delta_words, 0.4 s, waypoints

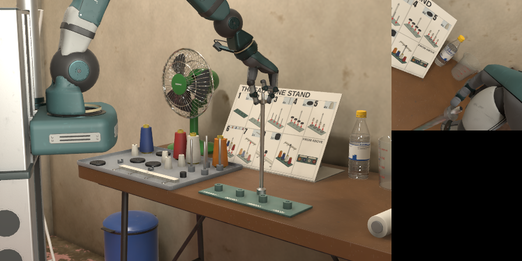R 184 210 1557, 0 100 0, 93 0 37, 13, tips 13 27 124, 18 67 125, 7 44 70. Base. Camera 1233, 0 19 98, 100 0 0

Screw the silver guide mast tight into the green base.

R right 0 close 13t491514499i509487498m500500500 B500500500
